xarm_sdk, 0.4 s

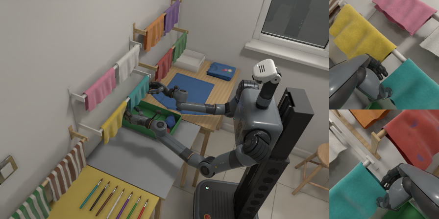R 654 -330 215, 90 42 -10, 43 -90 10, 30, tips 17 23 123, 26 70 125, 6 70 125, -15 70 121. L 724 -120 223, 52 -85 -9, -85 -51 -11, 30, tips 17 -23 124, 26 -70 125, 6 -70 125, -15 -70 121. Base. Camera 465 1039 1346, 4 -73 -68, -99 -12 7
right.set_servo_cartesian([654.5, -330.5, 215.1, 135.5, -81.7, 70.0])
right.set_gripper_position(269)
right.move_thumb(16.8, 23.4, 123.5)
right.move_index(25.7, 70.4, 124.6)
right.move_middle(5.6, 70.2, 124.5)
right.move_ring(-14.7, 70.4, 120.9)
left.set_servo_cartesian([724.0, -120.0, 223.4, -129.4, -82.0, -109.5])
left.set_gripper_position(267)
left.move_thumb(17.1, -23.5, 123.7)
left.move_index(25.6, -70.1, 124.6)
left.move_middle(5.6, -70.2, 124.6)
left.move_ring(-14.6, -69.8, 120.9)
base.move(0.0, 0.0, 0.0)

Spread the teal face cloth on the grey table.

right.set_servo_cartesian([660.0, -313.9, 214.9, 135.5, -81.7, 69.9])
right.set_gripper_position(271)
right.move_thumb(16.9, 23.2, 123.5)
right.move_index(25.6, 70.8, 124.6)
right.move_middle(5.6, 70.1, 124.6)
right.move_ring(-14.8, 70.3, 120.9)
left.set_servo_cartesian([719.4, -136.0, 223.3, -129.5, -82.0, -109.5])
left.set_gripper_position(265)
left.move_thumb(17.0, -23.7, 123.7)
left.move_index(25.7, -70.0, 124.6)
left.move_middle(5.6, -70.1, 124.6)
left.move_ring(-14.8, -69.3, 120.9)
base.move(0.0, 0.1, 0.0)
